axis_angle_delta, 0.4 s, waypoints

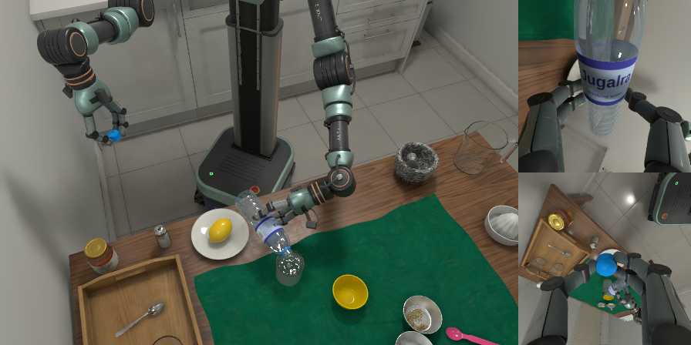R 671 -16 1091, 6 23 -97, -100 -1 -7, 21, tips 0 -19 145, 12 20 145, -12 19 146. L 616 363 872, 59 -70 -41, 37 -21 90, 49, tips 0 33 145, 12 -33 146, -12 -33 146. Camera 1119 576 1800, -55 -25 -79, -42 91 1

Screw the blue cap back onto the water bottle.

right position: 0.0 0.0 0.0; rotation: 0.99 -0.15 -0.01 0.1; gripper: 0.6; thumb: 0.0 2.9 -1.4; index: 0.0 -2.4 -1.0; middle: 0.0 -2.4 -1.1
left position: 0.0 0.0 0.0; gripper: 3.4; thumb: 0.0 -2.4 -0.8; index: 0.0 1.9 -0.5; middle: 0.0 2.0 -0.5
